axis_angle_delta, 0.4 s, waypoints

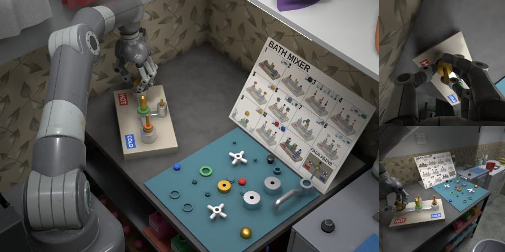R 617 493 96, 3 -5 -100, 47 -88 6, 31, tips 0 -21 174, 30 9 173, 0 33 179, -30 8 173. Base. Camera -219 -719 1343, 47 53 -71, 75 -66 0

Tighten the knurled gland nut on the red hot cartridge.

position: 0.2 -0.2 0.1; rotation: 0.00 0.01 -1.00 24.3; gripper: 1.6; thumb: 0.0 2.4 -1.0; index: 0.0 -0.2 0.0; middle: 0.0 -3.2 -1.1; ring: 0.0 -0.1 0.0
base: 0.0 0.0 0.0
